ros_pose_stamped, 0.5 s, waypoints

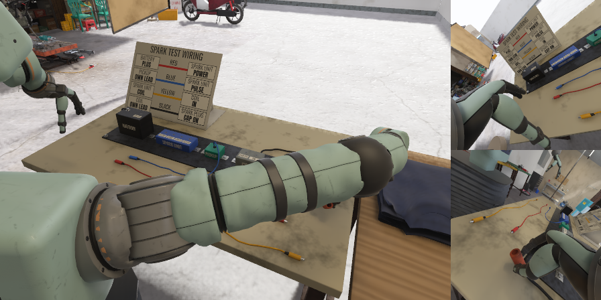R 360 -588 53, -25 8 -97, 32 95 0, 13, tips 13 24 105, 18 50 105, 3 49 104. L 460 80 220, 0 1 -100, -100 0 0, 81, tips 13 10 103, 18 -89 104, 3 -90 105. Base. Camera -166 -334 572, 82 2 -57, 3 -100 1
right_pose: {position: {x: 0.3596, y: -0.5880, z: 0.0525}, orientation: {x: -0.159, y: -0.978, z: -0.020, w: 0.130}}
right_gripper: {position: 0.0130}
right_thumb: {thumb_x: 0.0130, thumb_y: 0.0240, thumb_z: 0.1047}
right_index: {index_x: 0.0182, index_y: 0.0499, index_z: 0.1050}
right_middle: {middle_x: 0.0030, middle_y: 0.0494, middle_z: 0.1042}
left_pose: {position: {x: 0.4597, y: 0.0797, z: 0.2203}, orientation: {x: -0.707, y: 0.707, z: 0.003, w: 0.001}}
left_gripper: {position: 0.0806}
left_thumb: {thumb_x: 0.0127, thumb_y: 0.0103, thumb_z: 0.1033}
left_index: {index_x: 0.0178, index_y: -0.0890, index_z: 0.1043}
left_middle: {middle_x: 0.0034, middle_y: -0.0895, middle_z: 0.1053}
base: {forward: 0.0000, left: 0.0000, turn_left: 0.000}

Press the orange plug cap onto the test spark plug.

right_pose: {position: {x: 0.3594, y: -0.5878, z: 0.0227}, orientation: {x: -0.159, y: -0.978, z: -0.020, w: 0.131}}
right_gripper: {position: 0.0000}
right_thumb: {thumb_x: 0.0149, thumb_y: 0.0358, thumb_z: 0.1017}
right_index: {index_x: 0.0174, index_y: 0.0411, index_z: 0.1016}
right_middle: {middle_x: 0.0031, middle_y: 0.0474, middle_z: 0.1035}
left_pose: {position: {x: 0.4593, y: 0.0799, z: 0.2205}, orientation: {x: -0.707, y: 0.707, z: 0.003, w: 0.001}}
base: {forward: 0.0000, left: -0.0001, turn_left: 0.000}
